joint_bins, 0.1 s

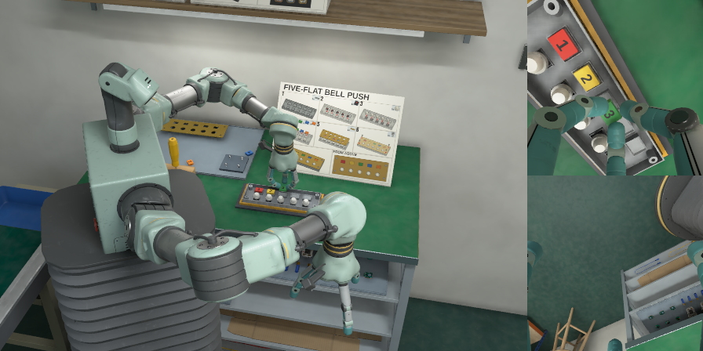R joints -16 118 19 109 -95 98 86, 383 -438 276, 0 0 -100, 0 100 0, 142, tips 0 -82 147, 71 41 147, -71 41 147. L joints 84 42 -97 101 -134 101 90, 510 238 59, 6 11 -99, 49 86 12, 16, tips 0 14 146, 16 -7 147, -15 -7 146. Torso joints 354. Base. Camera -16 -1226 1254, 24 76 -60, 95 -30 0

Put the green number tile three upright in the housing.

128 128 128 128 128 128 128 255 128 128 128 128 128 128 128 128 128 127 128 128 128 127 127 129 3 128 128 128 128 128 128 128 128 128 128 128 128 128
